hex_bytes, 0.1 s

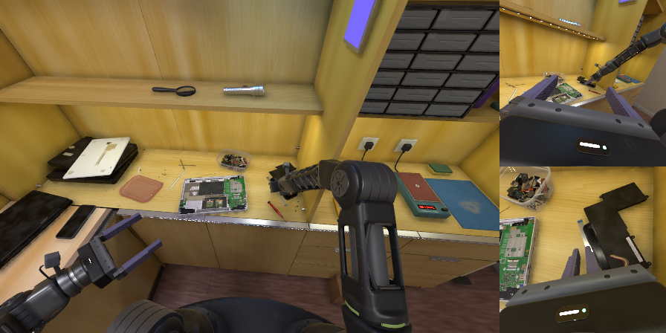R 124 746 615, -19 81 56, 96 3 29, 14. L -298 513 263, 67 7 74, 74 2 -67, 110. Camera 780, 0 70 72, 100 0 0

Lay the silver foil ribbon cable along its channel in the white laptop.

7E2807838800800800DEF800800800800800800000
